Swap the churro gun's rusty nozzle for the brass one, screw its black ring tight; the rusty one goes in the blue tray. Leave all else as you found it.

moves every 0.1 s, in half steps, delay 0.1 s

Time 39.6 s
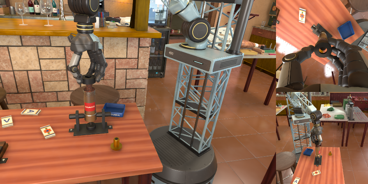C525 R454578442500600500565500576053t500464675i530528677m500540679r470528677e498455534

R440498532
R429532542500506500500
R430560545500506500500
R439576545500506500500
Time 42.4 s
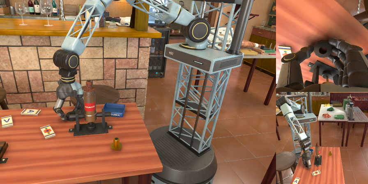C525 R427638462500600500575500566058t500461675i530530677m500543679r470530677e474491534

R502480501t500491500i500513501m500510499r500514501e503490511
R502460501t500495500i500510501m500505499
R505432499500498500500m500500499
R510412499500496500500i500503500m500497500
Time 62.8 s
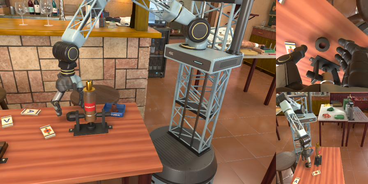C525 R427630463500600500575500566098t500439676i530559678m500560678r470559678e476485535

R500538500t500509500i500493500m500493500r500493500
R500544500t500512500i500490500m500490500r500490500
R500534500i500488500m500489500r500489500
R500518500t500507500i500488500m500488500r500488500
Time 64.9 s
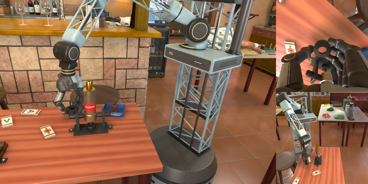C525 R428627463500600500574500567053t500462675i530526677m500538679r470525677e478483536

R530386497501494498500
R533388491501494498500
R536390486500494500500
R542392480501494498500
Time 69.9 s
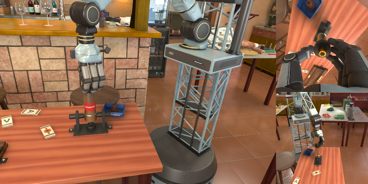C525 R455588443500600499551499414053t500462675i530525676m500539678r470525676e511449515

R499502502500598500500
R501500503500598500500
R501502503502598501500
R501502503503598499500
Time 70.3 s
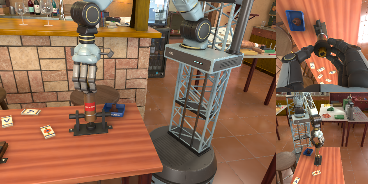C525 R455589443500600499483499402053t500462675i530525677m500539678r470525676e517448509

R501502503501598498500
R500502500500598500500
R502502501500598500500
R500502500500596500500
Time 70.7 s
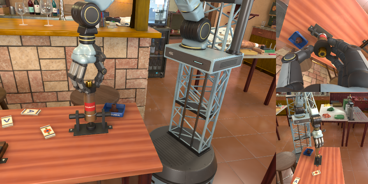C525 R455589443500600499422499437053t500462675i530525677m500538678r470525676e523447502

R500502500501596498500
R500502500501598498500
R500502500501598498500
R500502500500598500500
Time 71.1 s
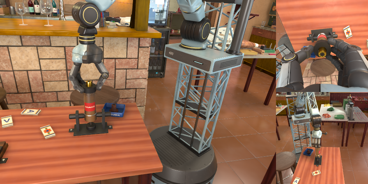C525 R455589442500600500400500503053t500462675i530525677m500538678r470525676e529447495

R500502500500598500500
R500502500500596500500
R498502499501596498500
R498502499501598498500
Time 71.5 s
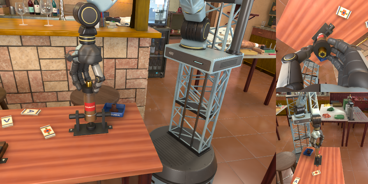C525 R455589442500600500426500567053t500462675i530525676m500538678r470525676e534449488

R498502499500598500500
R498502499500598500500
R497502501498596499500
R497502501498596499500
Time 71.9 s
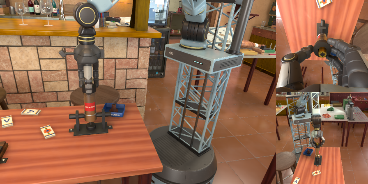C525 R454589442500600500488500599053t500462675i530525676m500538678r470525676e540452480

R497502501500592500500
R498502499500558500500
R498502499499522502500
hold
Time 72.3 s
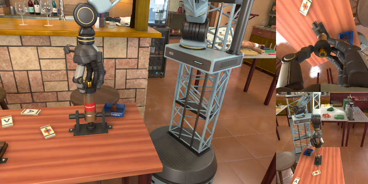C525 R454589442500600500539500592053t500462675i530525676m500538678r470525676e544455474

hold
R500500500500500500500
hold
hold
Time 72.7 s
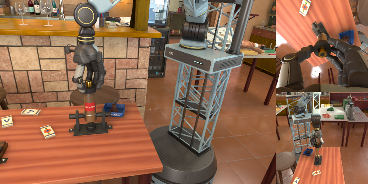C525 R454589442500600500540500591053t500462675i530525676m500538678r470525676e545455474

hold
Rt500511498m500486497
R498502499500496500500t500504499i500499500m500494499r500499500
Rt500499500i500501500m500500501r500501500
Rm500501500
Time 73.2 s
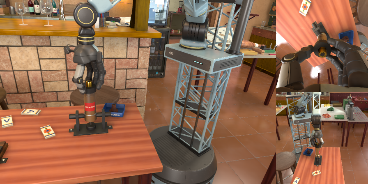C525 R454589442500600501539499592054t500462675i530525677m500539678r470525676e544455474

R500502500499498502500t500499500i500501500r500501500
Rt500499500i500501500m500500499r500501500
R500500500498498499500t500497500i500503500m500502500r500503500
R498500499498494499500t500493500i500509500m500506500r500510500
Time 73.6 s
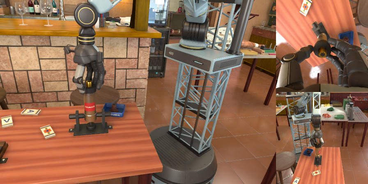C525 R454589442500600500538500593057t500460675i530527677m500540678r470526676e545455474

R499500502500476500500t500490500i500518501m500510500r500517501
R501500503500454500500t500493500i500515501m500507500r500516501
R499500502500430500500t500497500m500502500
R499500502500410500500r500505501
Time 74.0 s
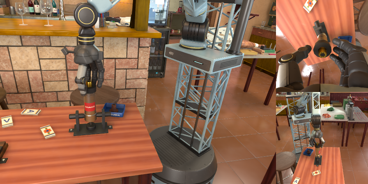C525 R454589442500600500515500599073t500452675i530542678m500549678r470542677e543454476

R501498503500402500500t500501500m500497500
R502498501500402500500m500497500
R500500500500402500500
R500500500500402500500
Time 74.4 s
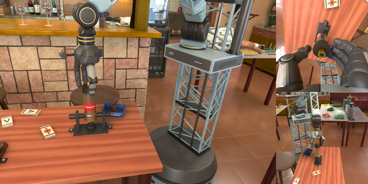C525 R454589442500600500448500585070t500453675i530544678m500546678r470545678e537451483

R501498503500402500500m500499500
R501498503500402500500
R500500500500402500500
R500500500500402500500
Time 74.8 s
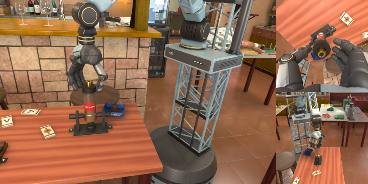C525 R454589443500600501405500530069t500453675i530544678m500545678r470545678e532449490

R500498500498400499500
R500498500500400500500
R499500502500402500500
R502502501500402500500
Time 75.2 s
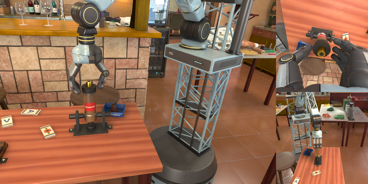C525 R454589442499600500409500459069t500453675i530544678m500545678r470545678e526447498

R500500500500402500500
R500500500500402500500
R500500500501402498500
R500500500501402498500
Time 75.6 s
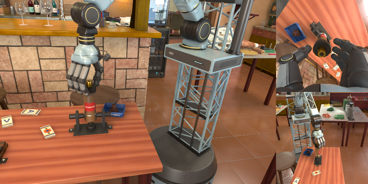C525 R455589442500600500458500409069t500453675i530544678m500545678r470545678e520447504

R499500502500402500500
R502500501500402500500
R502498501500402500500
R500500500500402500500
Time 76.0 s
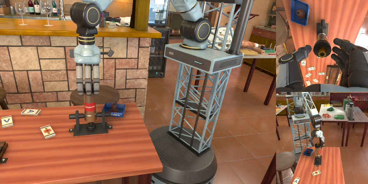C525 R455589442500600500528500404069t500453675i530544678m500545678r470545678e514449511

R500500500500402500500
R500500500500402500500
R500500500500402500500
R499500502500402500500
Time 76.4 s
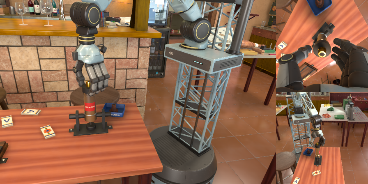C525 R455589442500600500584500446069t500453675i530544678m500545678r470545678e508451518

R497500501500402500500
R498500499500402500500
R500500500500402500500
R501500498500400500500
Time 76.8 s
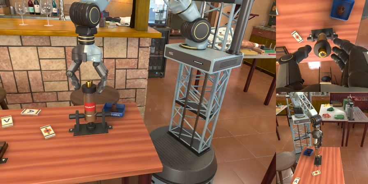C525 R454589442500600500599500515069t500453675i530544678m500545678r470545678e502454525

R500500500500400500500
R500500500500408500500
R500500500500442500500
hold
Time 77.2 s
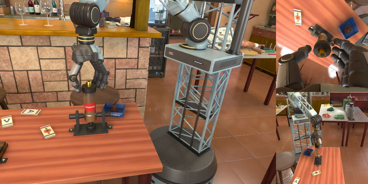C525 R454589442500600500567500574069t500453675i530544678m500545678r470545678e496458531

R500500500500498500500
hold
Rt500502500i500499500m500498500r500498500
Rt500505500i500495500m500495500r500495500
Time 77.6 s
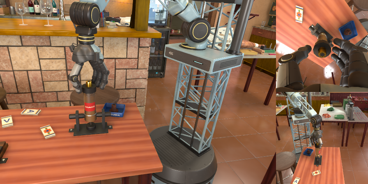C525 R454589442500600500565500576069t500453675i530544678m500545678r470545678e495459532

R499500497500502500500t500508500i500492500m500491500r500491500
Rt500511500i500489500m500489500r500489500
R500500500500506500500t500512500i500488500m500488500r500488500
R500500500500524500500t500500501i500501500m500499499r500500499
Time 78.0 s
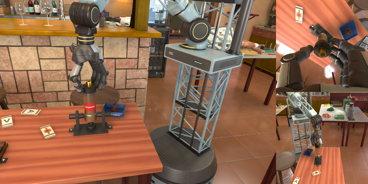C525 R454589442500600500565500576055t500461676i530536678m500539679r470536678e495459532

R500500500500546500500t500503499i500502500m500497499r500501499
R499500502500568500500t500508497i500501499m500494498r500500499
R499500502500584500500t500513496i500496499m500491498r500496499
R499500502500592500500
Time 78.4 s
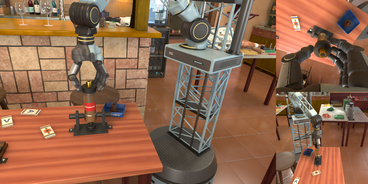C525 R454589442500600500589500546054t500462675i530535677m500539678r470534677e498457529

R499498502500594500500t500513497i500494499m500488498r500494499
R502498501500594500500m500487498
R502498501500594500500m500486498r500496500
R502498501499592502500t500513497i500498500m500485498
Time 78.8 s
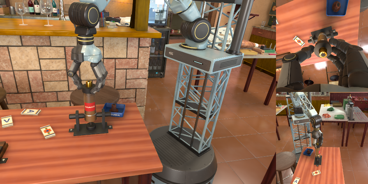C525 R454589443501600500598499480053t500464675i530529676m500540678r470529677e503453523

R502498501499592502500r500497500
R502498501500594500500i500498500r500496499
R500500500500594500500
R500500500502592501500
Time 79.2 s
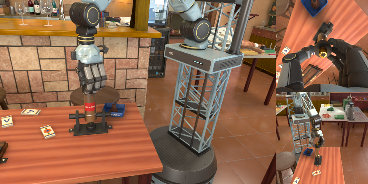C525 R454589443501600500563499423052t500464675i530527676m500540678r470529677e509450517

R500498500502592501500
R500500500500594500500
R500500500500594500500
R498500499500592500500
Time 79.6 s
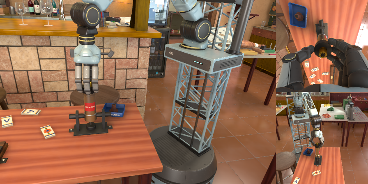C525 R455589443500600499501499400052t500464675i530527676m500540679r470528677e515448510

R498500499502592501500
R498500499502594501500
R498500499500594500500
R498500499500594500500
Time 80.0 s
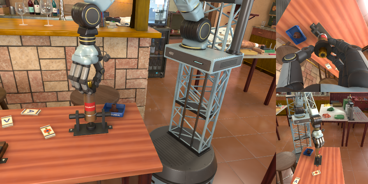C525 R455589443500600500438500422052t500464675i530526676m500539679r470528677e521447504

R497500501500592500500
R497500501500592500500
R497500501500594500500
R497500501501594498500
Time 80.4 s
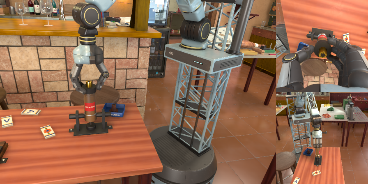C525 R455589442500600499403500477052t500464675i530526676m500539679r470528677e526447498

R497500501501592498500
R497500501502592501500
R497500501502594501500
R496500502501594498500
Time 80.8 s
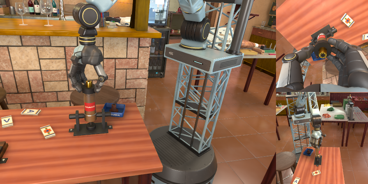C525 R455590442499600500410500543052t500464675i530526676m500539679r470528677e532448491

R496500502498592499500
R498500503500592500500
R499500502500594500500
R499500502501594498500
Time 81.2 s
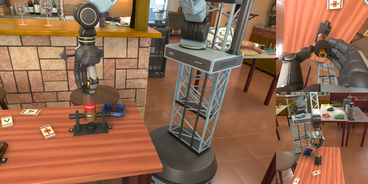C525 R455590442500600500457500590052t500464675i530526676m500539679r470528677e537451484

R498500503500592500500
R499502502500592500500
R499500502500588500500
R499500502500556500500
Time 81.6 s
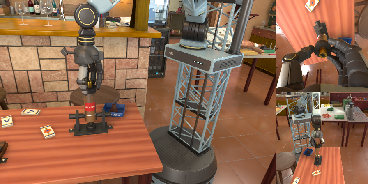C525 R454590442500600500523500597052t500464675i530526676m500539679r470528677e542454477

R499500502500520500500
hold
hold
Rt500507499m500493499r500499500
Rt500499500m500499500r500499500
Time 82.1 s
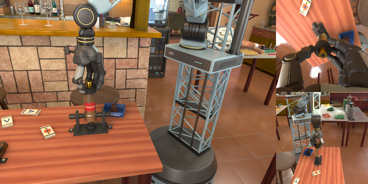C525 R454590442500600500539500592053t500463676i530526676m500540679r470528677e544455474

Ri500501500m500501500r500501500
R502500501500498500500r500501500
Rt500499500i500502500m500501500r500502500
R500500500500498500500i500502500m500501500r500502500
Rt500495500i500506500m500505500r500506500
R500500500500494500500t500491500i500514501m500507500r500513501
